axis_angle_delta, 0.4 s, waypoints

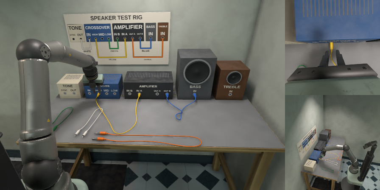R 637 -29 879, 35 1 -94, 3 -100 0, 23. Base. Camera -379 -356 1431, 87 5 -49, 4 -100 -3

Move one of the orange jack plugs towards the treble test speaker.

position: -8.5 -2.7 0.5; rotation: 0.04 -0.10 0.99 24.6
base: 0.0 0.0 0.0
